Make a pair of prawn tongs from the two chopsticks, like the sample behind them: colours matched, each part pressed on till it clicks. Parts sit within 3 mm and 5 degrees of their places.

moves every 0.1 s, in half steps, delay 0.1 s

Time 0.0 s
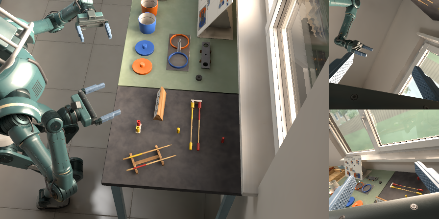C558 R459804455586511550549512414110e411867398 L434835552532509406592521533110e368884625

hold
B501500497
B504500488
B507499476
B511498465
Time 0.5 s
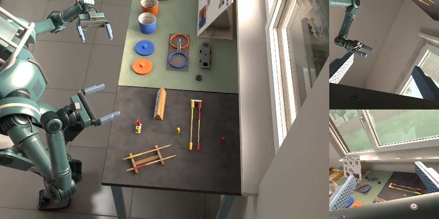C558 R459804451587511547546512412110e409867395 L436835550529509405593521530110e374884624

B515498454
B518498444
B521497435
B522496429
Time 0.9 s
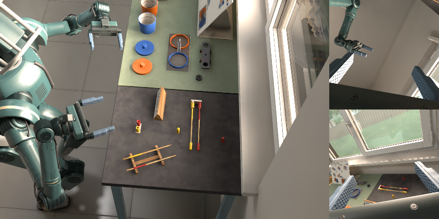C558 R456804434594511533532512406110e398867386 L449835534513509401597521515110e399884617

B524496424
B525496420
B525496420
B525495420
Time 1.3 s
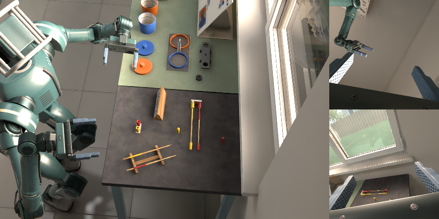C558 R446804409599511511509512401110e379867376 L463835509490509401597521492110e433884601

B524496424
B523496427
B521497433
B518497442
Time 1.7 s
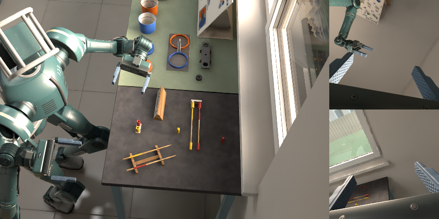C558 R432804389599511489488512402110e360867371 L470835482469509405593521471110e461884579

B515498452
B512498462
B509499472
B505499485
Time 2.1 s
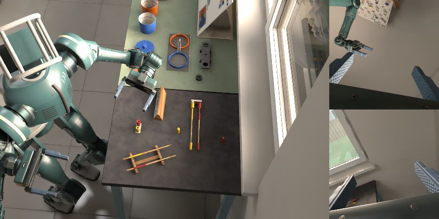C558 R423804379597511478476513404110e349867370 L472835467458509410589521461110e474884564

hold
hold
hold
hold
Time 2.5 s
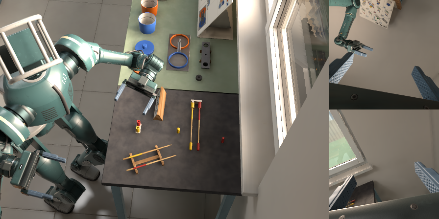C558 R422804378597511477476512404110e348867370 L471835466457509410589521460110e475884563

hold
E506500
E527500
E559500
E593501
E621501
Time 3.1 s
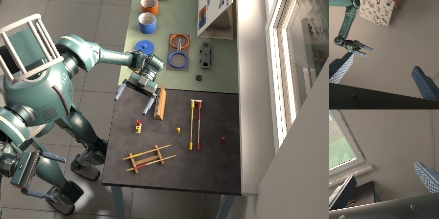C558 R422804378597511477476512404110e348867370 L471835466457509410589521460110e475884563

E635501
E635501
E620500
E591500
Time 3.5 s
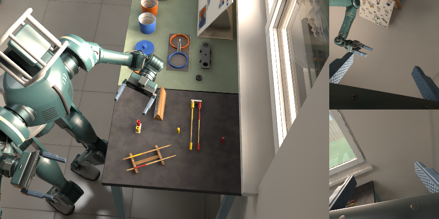C558 R422804378597511477476512404110e348867370 L471835466457509410589521460110e475884563

E554500
hold
hold
hold
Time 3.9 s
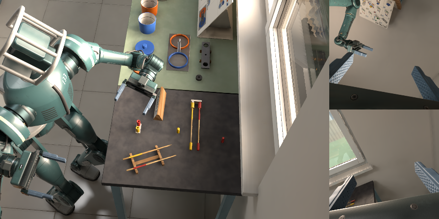C558 R422804378597511477476512404110e348867370 L471835466457509410589521460110e475884563

hold
hold
hold
L503520492503508492460
L509542481509516485460
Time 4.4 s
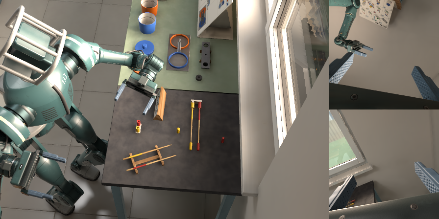C558 R422804378597511477476512404110e348867370 L472836466456511411589520458107e475884562

L514558473512522479460
L516566471514526477460
L518568469514528475460
L518568469514528475460
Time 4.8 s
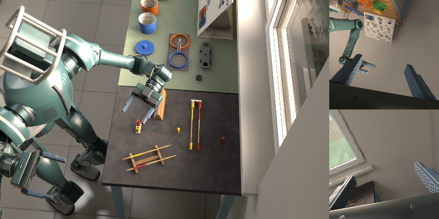C558 R422804378597511477475512404110e348867370 L475849460443527422582510444071e479882553

L518568471514526475460
L518568473514526475460
L518568473514526475467
L520568470514526475500
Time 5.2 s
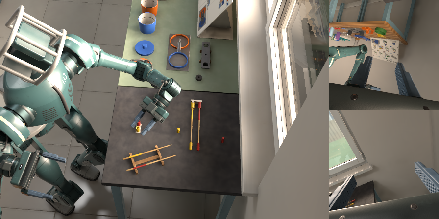C558 R422804378597511477475512404110e348866370 L479864454436545438570503429035e482878543

L520568472514526475500
L520568472514526473500
L522566472514526473500
L522568472514526475500
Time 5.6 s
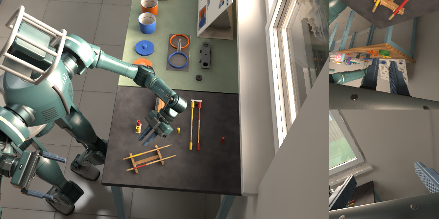C558 R422804378597511477475512404110e348866370 L483878448435562456555499416020e484873531

L522568472514526475500e506464443
L524566474514526475500e504460446
L522556478512522477500
L517544481509518481500
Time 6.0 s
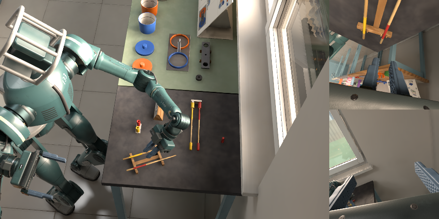C558 R422804378597511477475512404110e348867370 L488892442440576475538500407020e484866519

L509524489505510490500
hold
hold
L500500500
hold
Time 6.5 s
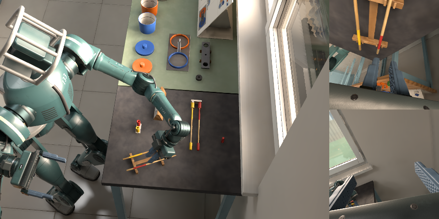C558 R422804378597511477476512404110e348866370 L489895441443579480534500406020e484864516

hold
hold
L488522501
L476546504500502500500
L468562506
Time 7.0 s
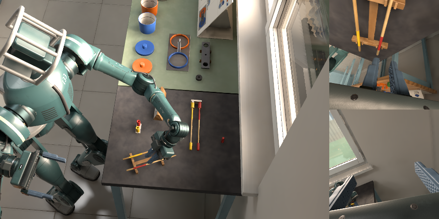C558 R422804378597511477476512404110e348867370 L487900441443579480533500406020e483868517

L466564507
L472562504
L480552500
L488540499
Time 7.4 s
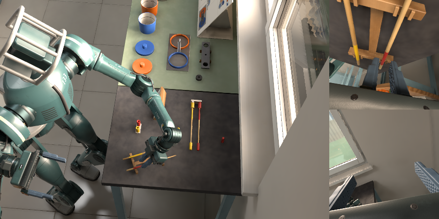C558 R422804378597511477476512404110e348867370 L481912442443579480533500406020e481875521

L492528499
L498516498
L500504498
hold
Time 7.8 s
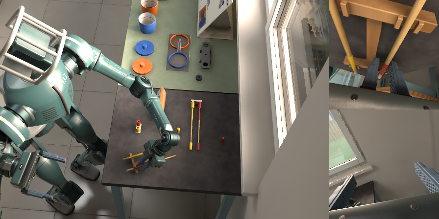C558 R422804378597511477476512404110e348867370 L480916442442579480533500406020e480876521

L500500500500502498480
hold
L500500500500500500500
hold
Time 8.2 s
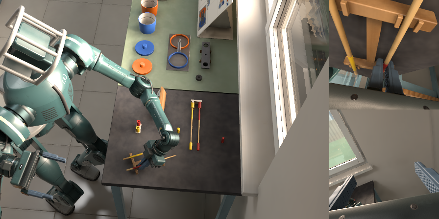C558 R422804378597511477476512404110e348867370 L480916442443580480532500405006e480876520

hold
hold
L500468502
L498440506504498496500
L497442516511492487500
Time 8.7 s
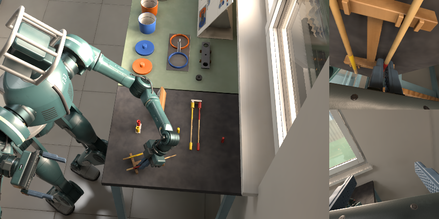C558 R422804378597511477476512404110e348867370 L480912442443580480533500406006e482874521

L496464528521488480500
L497480534524486476500
L495486537524486474500
L495486537524486474500e515470517
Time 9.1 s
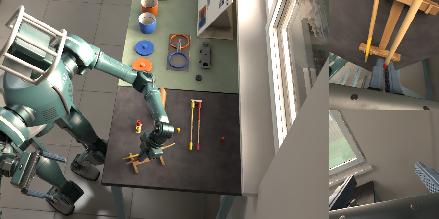C558 R422804378597511477476512404110e348867370 L479905448458590488542508409006e485870526

L497486536524486476500e519454517
L497486538524484474500e519450513
L497486538524484474500e517448509
L497486538526486474500e514442503
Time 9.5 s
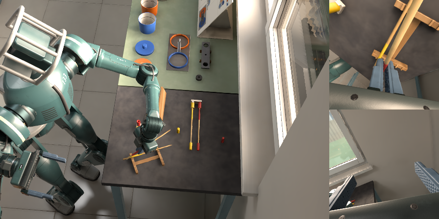C558 R422804378597511477476512404110e348867370 L478902456476597501553514416006e488860529

L495484537524486476500e512436497
L495484537524486476500e510432495
L495484539524486476500e505432490
L495484539524484474500e503430486
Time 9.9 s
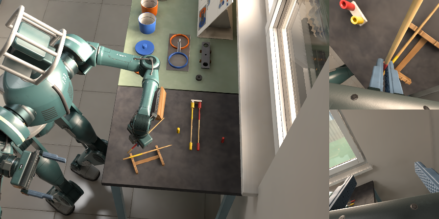C558 R422804378597511477476512404110e348867370 L477899464493598517564517425006e490846528

L495482537524484474500e496426480
L495482537524486476500e492428477
L495478539524486476500e488428475
L493480539524486474500e484430471
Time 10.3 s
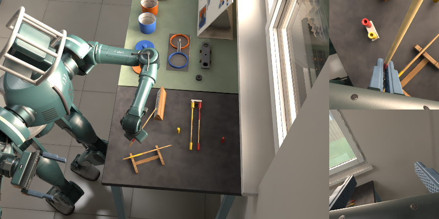C558 R422804378597511477476513404110e348866370 L476895472509593535575517436006e489831524

L493482539524486474500e480434469
L493480537524486476500e473434464
L493480537524484476500e469434462
L493480537524484474500e469446462
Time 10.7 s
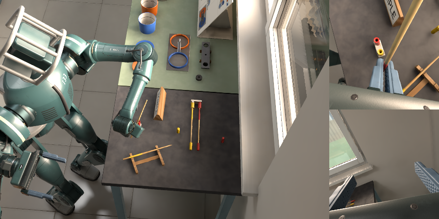C558 R422804378597511477475512404110e348866370 L475891480521583552584512447006e484817517

L493478539524484474500e471462466
L491478539524486474500e469464464
L491484537524486476500e469470464
L496506532519490483500
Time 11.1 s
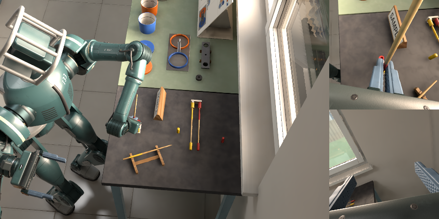C558 R422804378597511477476512404110e348866370 L473886488529568568591504458006e478809510

L500526530511492489500
L503524518
L500510506502500498500
hold
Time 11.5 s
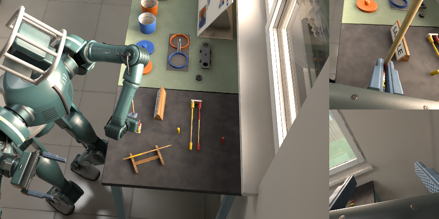C558 R422804378597511477476512404110e348866370 L473890493530560574593500463006e478811508

hold
hold
hold
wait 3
L511504509
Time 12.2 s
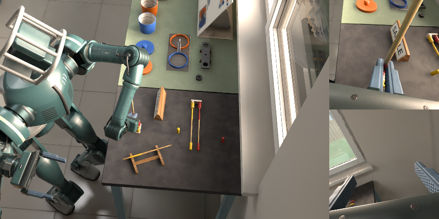C558 R422804378597511477476512404110e348866370 L473890493531560574593500462006e477811508

L519506517
L522508522500500502500
L520508521502500502500
L513508511
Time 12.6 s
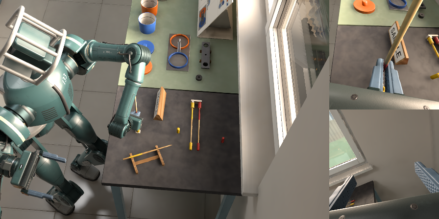C558 R422804378597511477476512404110e348866370 L477891497530560575593501462006e480811512

L504510504
L500510500
L500512500
L500522500
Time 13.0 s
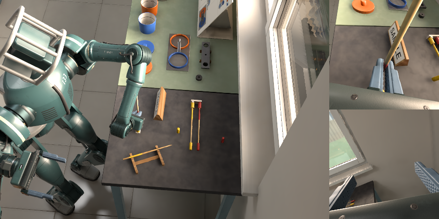C558 R422804378597511477476512404110e348866370 L478893498530559575593501462006e480813511

L500532500
L500536500
L500536500
L500530500
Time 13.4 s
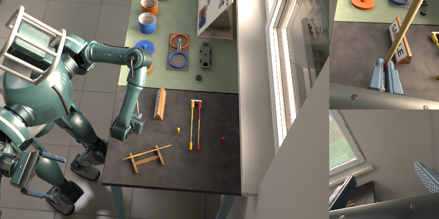C558 R422804378597511477476512404110e348866370 L478899498530558575593501462006e481817509

hold
hold
hold
L502506502
L500498502
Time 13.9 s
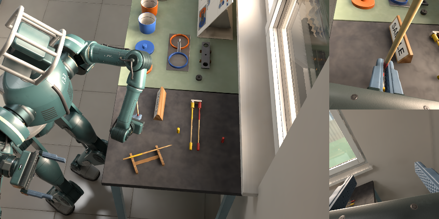C558 R422804378597511477476512404110e348867370 L477899497530558576593501462006e481817509

L500496502
L500494500
hold
hold
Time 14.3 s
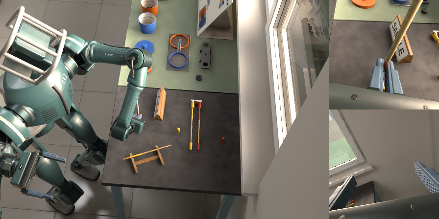C558 R422804378597511477476512404110e348866370 L478899498530559575593501462006e481816510

L500504500
L500506500500500500512
hold
hold
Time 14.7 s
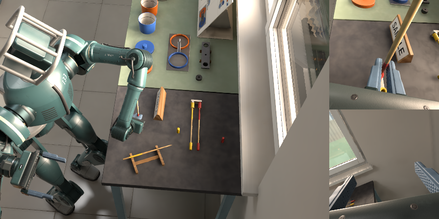C558 R422804378597511477476512404110e348866370 L478899498530559575593501462018e481817510

hold
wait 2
L490482477
L482466453498500502503
L485464435494504506500e480482473
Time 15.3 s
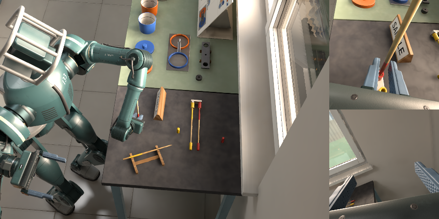C558 R422804378597511477476512404110e348866370 L476897494530560575593501462018e479816507

L495476430489508513500e485488481
L505492433483510519500e498500496
L513506439478512526500e506508506
L518512444478514528500
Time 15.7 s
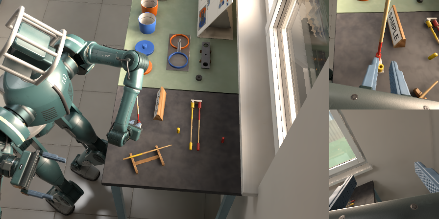C558 R422804378597511477476512404110e348866370 L476893480527569567590507457021e478815505

L516514449476516526500
L513512457476514526500
L511512463476514526500
L510512469476514526500
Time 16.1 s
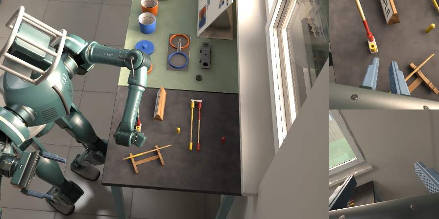C558 R422804378597511477476512404110e348866370 L479896470517584551582516446021e481818510

L506510473476512526500
L504510478476512526500
L505510482476512526500
L505510486476512524500
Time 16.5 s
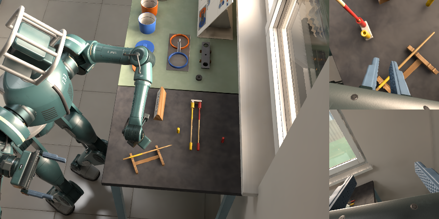C558 R422804378597511477476512404110e348866370 L480898465504594535573521435021e485822517

L503508488474512524500
L501508488474512526500
L501508490476512526500
L501508490476512526500
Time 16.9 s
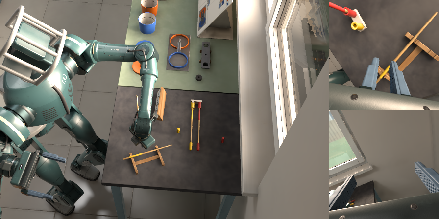C558 R422804378597511477476512404110e348866370 L481900462488598517563520425021e489827526

L501506490476512526500
L501506492474512526500
L501506492476512526500
L501504490476512526500
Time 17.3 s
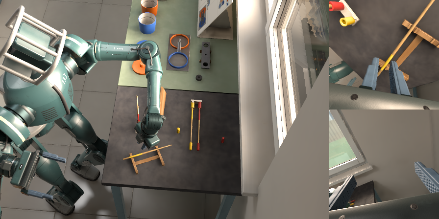C558 R422804378597511477476512404110e348866370 L481901460471596501553517417021e491834533

L501504490476512526500
L501504492474512526500
L499504492474512524500e501532518
L501504492476512524500e499530514
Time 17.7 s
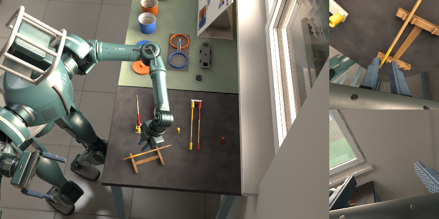C558 R422804378597511477476512404110e348866370 L481902458453587487543510410021e492842538

L501502492476512524500e499532508
L500502494480510524500
L500500496483508517500
L500502498491504509500
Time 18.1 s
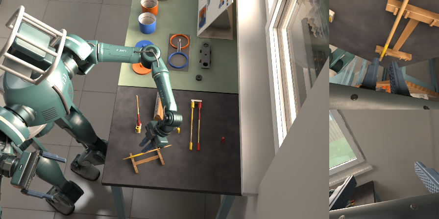C558 R422804378597511477476512404110e348866370 L481902457438575478534502406021e491848538

hold
L500500500
hold
hold
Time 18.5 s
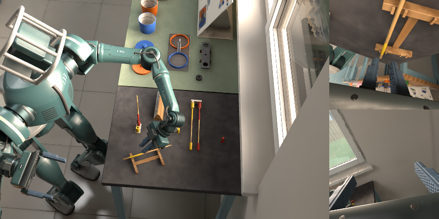C558 R422804378597511477476512404110e348866370 L481902456436573477534500406021e491848538

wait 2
L486522497500502502500
L473542494
L471554494500502500500
L478550496
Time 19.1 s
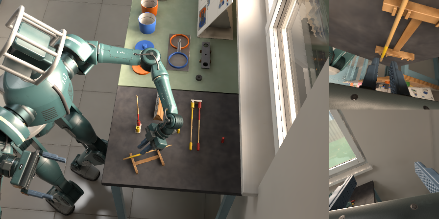C558 R422804378597511477476512404110e348866370 L478908456435573478533500405021e491852537

L484540497
L492528497
L498514498
L500506500
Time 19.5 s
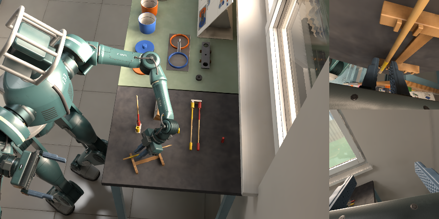C558 R422804378597511477476512404110e348866370 L475916455435573478532500405021e490855537

hold
L500500500500500500479
hold
hold
